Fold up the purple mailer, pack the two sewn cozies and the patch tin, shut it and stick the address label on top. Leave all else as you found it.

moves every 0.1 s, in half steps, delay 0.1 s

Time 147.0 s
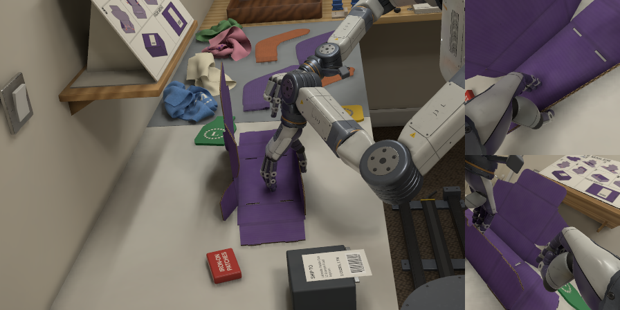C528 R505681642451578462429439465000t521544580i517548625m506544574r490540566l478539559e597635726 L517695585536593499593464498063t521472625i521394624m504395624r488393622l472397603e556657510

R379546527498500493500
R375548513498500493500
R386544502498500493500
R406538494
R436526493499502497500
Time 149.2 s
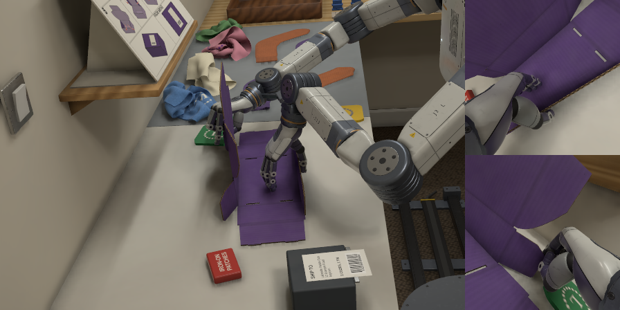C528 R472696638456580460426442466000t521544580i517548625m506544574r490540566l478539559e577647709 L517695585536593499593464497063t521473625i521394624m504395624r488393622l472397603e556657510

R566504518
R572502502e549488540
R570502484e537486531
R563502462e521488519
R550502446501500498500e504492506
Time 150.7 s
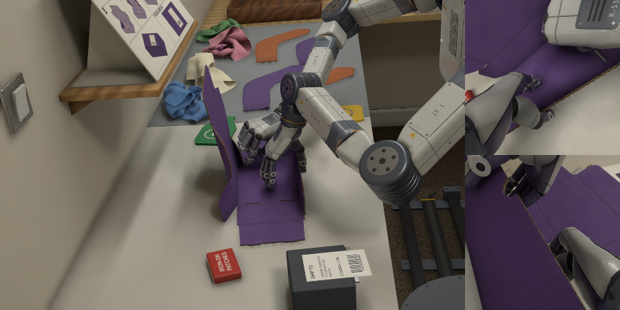C528 R490699611443581486441448438000t521544580i517548625m506544574r490540566l478539559e566641702 L517695585536593499593464498063t521472625i521394624m504394624r488393622l472397603e556657510

hold
hold
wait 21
R514504531483508483500
R534502562467516468500
R533500589452518469500
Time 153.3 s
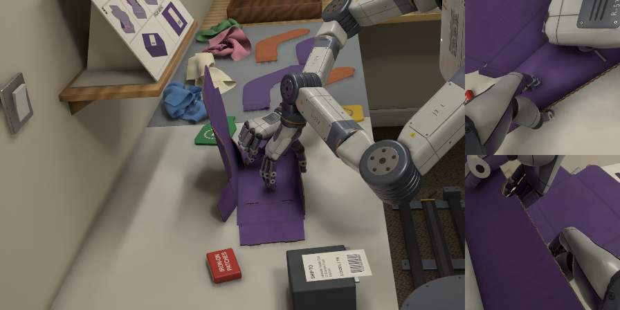C528 R493699615448584482436448443000t521544580i517548625m506544574r490540566l478539559e571641707 L517695585536593499593464497063t521473625i521394624m504394624r488393622l472397603e556657510

R520496595451512482500
R514490599471502493500
R517480592497492503500
R534480581513482511500
R550488566519478518500
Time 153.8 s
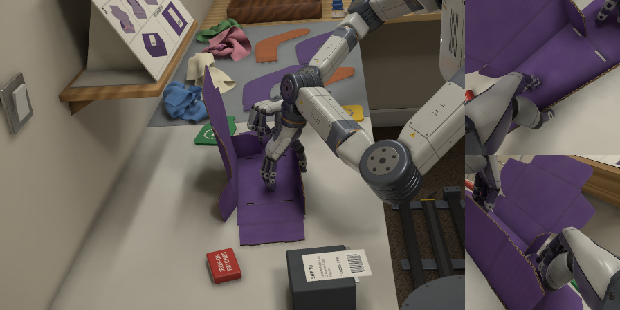C528 R500695637455582464430443458000t521544580i517548625m506544574r490540566l478539559e593641722 L517695585536593499593464498063t521472625i521394624m504394624r488393622l472397603e556657510

R556498549516478519500
R550504532513480518500
R545510523511482517500
R549514512510480519500
R565518499508476524500
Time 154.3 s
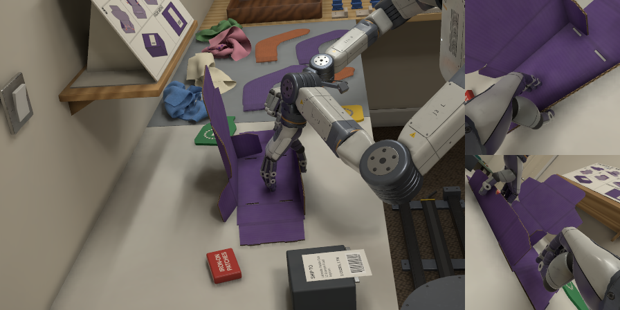C528 R512693646449579466446440441000t521544580i517548625m506544574r490540566l478539559e611647724 L517695585536593499593464498063t521472625i521394624m504394624r488393622l472397603e556657510

R569522477505476526500
R558528454503480525500
R522524446502484518500
R472514472
R433502496503496497500
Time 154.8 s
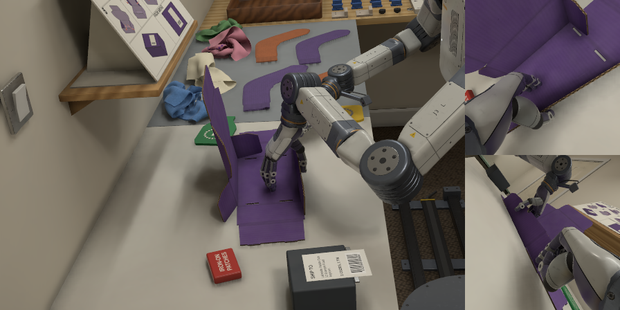C528 R526698638440569459472435430000t521544580i517548625m506544574r490540566l478539559e628664714 L517695585536593499593464498063t521472625i521394624m504394624r488393622l472397603e556657510

R425496495511496487500e404468522
R428492486520494480500e385442532
R442488478526492476500e382426530
R454490474530492473500e392430519
R463492473528494472500
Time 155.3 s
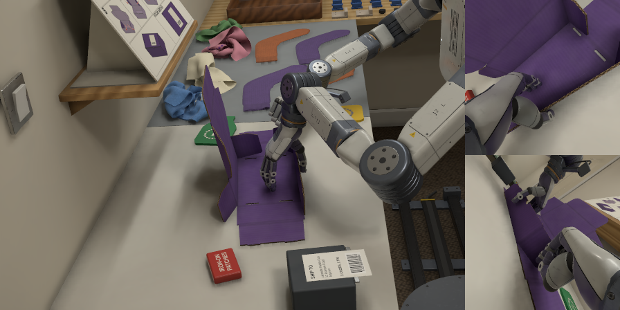C528 R513696636449579466469446421000t521544580i517548625m506544574r490540566l478539559e607655718 L517695585536593499593464498063t521472625i521394624m504394624r488393622l472397603e556657510

R464492470528494470500
R466494455533494470500 Lt499500500
R465494433537496469500
R478496421532498465500
R494500419522498459500
